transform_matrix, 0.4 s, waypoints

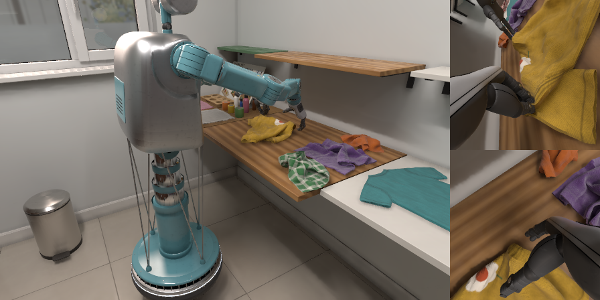R 664 -74 864, 14 72 -68, 39 -67 -63, 96, tips 15 -12 123, 21 105 124, 4 106 125. L 663 176 834, 29 9 -95, -31 95 0, 0, tips 15 -40 125, 22 -52 126, 7 -51 126. Base. Camera -313 -1118 1328, 44 80 -41, 87 -49 -2
right matrix: 0.909 0.393 0.140 0.664 0.180 -0.673 0.717 -0.074 0.376 -0.626 -0.683 0.864; gripper: 0.096; thumb: 0.015 -0.012 0.123; index: 0.021 0.105 0.124; middle: 0.004 0.106 0.125
left matrix: -0.904 -0.312 0.293 0.663 -0.298 0.950 0.093 0.176 -0.307 -0.003 -0.952 0.834; gripper: 0.000; thumb: 0.015 -0.040 0.125; index: 0.022 -0.052 0.126; middle: 0.007 -0.051 0.126
base: 0.000 0.000 0.000

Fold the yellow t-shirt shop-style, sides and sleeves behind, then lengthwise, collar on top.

right matrix: 0.882 0.465 0.080 0.655 0.309 -0.696 0.648 -0.088 0.357 -0.547 -0.757 0.876; thumb: 0.015 -0.011 0.123; index: 0.021 0.106 0.124
left matrix: -0.904 -0.312 0.293 0.663 -0.298 0.950 0.093 0.177 -0.307 -0.003 -0.952 0.834; thumb: 0.020 -0.081 0.103; index: 0.018 -0.026 0.112; middle: 0.005 -0.037 0.117
